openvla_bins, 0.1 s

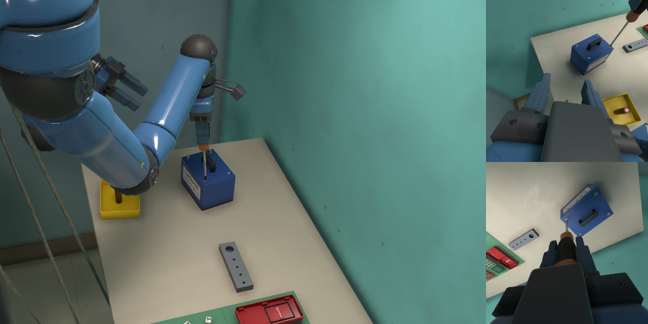R -95 -67 1394, 0 76 65, 1 -65 76, 30. L -277 -170 1547, 77 55 32, -20 68 -70, 55. Base. Camera 1076, 9 -77 -63

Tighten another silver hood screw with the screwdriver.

128 129 129 128 143 141 1 128 128 128 128 128 128 148 128 128 128
